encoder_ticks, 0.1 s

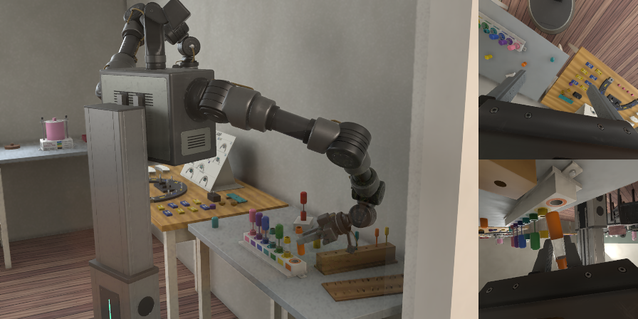R joints 55 65 -101 81 -60 55 -26, 288 -386 116, -35 82 -45, -88 -45 -15, 22. L joints 136 28 -93 138 -69 41 -154, 331 159 501, 0 0 -100, 0 100 0, 110. Torso joints 924. Base. Camera -1040 -1374 734, 71 67 -21, 68 -73 -2
2674,2793,903,2967,1363,2671,1757,22,3600,2367,985,3614,1262,2510,298,110,924,0,0,2048

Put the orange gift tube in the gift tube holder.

2661,2755,880,2931,1365,2710,1813,19,3599,2366,985,3614,1262,2510,298,110,924,0,0,2048
